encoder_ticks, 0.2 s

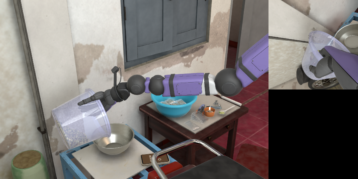R joints -36 34 57 -9 -29 130, 593 513 304, 30 95 -3, 64 -22 -74, 0, tips 16 44 121, 22 60 122, 4 53 122, -12 50 118, -28 64 107. Torso joints 164. Base. Camera -364 983 900, 70 -54 -46, -62 -78 -4
1633,2437,2692,1947,1722,3530,0,16,44,121,22,60,122,4,53,122,-12,50,118,-28,64,107,164,0,0,2048

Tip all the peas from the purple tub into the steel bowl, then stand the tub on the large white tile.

1655,2409,2700,1913,1790,3560,0,13,67,108,21,44,117,5,46,119,-11,48,117,-27,64,107,165,0,0,2048
